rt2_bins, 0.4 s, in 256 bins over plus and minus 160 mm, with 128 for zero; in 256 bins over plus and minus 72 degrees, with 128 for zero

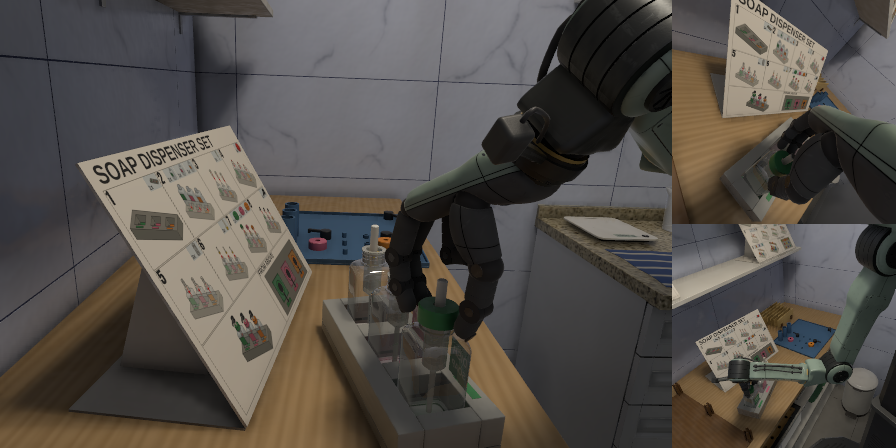R 358 342 141, 0 0 -100, 82 -57 0, 47, tips 19 23 148, 30 89 150, 8 90 149, -13 49 74. Base. Camera 295 766 341, 36 -89 -28, -92 -39 4

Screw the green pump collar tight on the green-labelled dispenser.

0 128 128 130 128 128 171 149 128 128 128 128 128 128 128 128 128 128 128 131 128 128 128
